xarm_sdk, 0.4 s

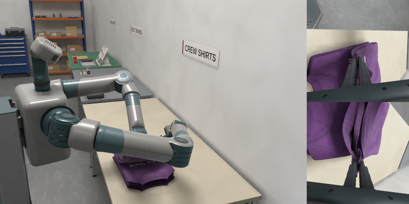R 686 -8 968, 17 65 -74, 11 73 67, 9. L 457 26 969, 10 67 -74, 11 73 67, 8. Base. Camera -146 -1222 1750, 49 81 -33, 86 -52 1
right.set_servo_cartesian([685.9, -7.9, 968.1, 137.7, 3.1, 168.9])
right.set_gripper_position(57)
left.set_servo_cartesian([457.5, 26.2, 968.7, 137.6, 0.0, 171.5])
left.set_gripper_position(50)
base.move(0.0, 0.0, 0.0)

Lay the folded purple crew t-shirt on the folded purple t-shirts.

right.set_servo_cartesian([683.6, -20.7, 939.3, 135.4, 3.1, 168.8])
right.set_gripper_position(32)
left.set_servo_cartesian([455.5, 13.8, 940.6, 135.7, -0.2, 171.6])
left.set_gripper_position(45)
base.move(0.0, 0.1, 0.0)
